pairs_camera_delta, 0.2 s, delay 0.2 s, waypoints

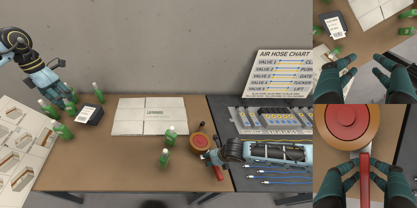R 272 273 689, -3 49 87, 99 -13 11, 16, tips 19 -16 130, 19 16 130, -19 16 130, -19 -16 130. L -355 -14 534, 18 72 67, 86 22 -47, 36, tips 19 26 131, 19 -26 131, -19 -26 131, -19 26 131. Base. Head 0 49. Camera 740, 0 -66 -75

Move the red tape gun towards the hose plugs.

R: position x=-1 y=-42 z=-49 rotation rx=+0.4 ry=-0.4 rz=-0.1 grip=-15 thumb thumb_x=+0 thumb_y=+18 thumb_z=-8 index index_x=+0 index_y=-27 index_z=-14 middle middle_x=+0 middle_y=-27 middle_z=-15 ring ring_x=+0 ring_y=+26 ring_z=-14 | L: position x=+0 y=+0 z=+0 rotation rx=+0.1 ry=+0.2 rz=+0.0 grip=+1 thumb thumb_x=+0 thumb_y=-1 thumb_z=-1 index index_x=+0 index_y=+0 index_z=+0 middle middle_x=+0 middle_y=-1 middle_z=+0 ring ring_x=+0 ring_y=+0 ring_z=+1 | base forward=+0 left=+0 turn_left=+0.0 | head pan=-0.1 tilt=+0.0
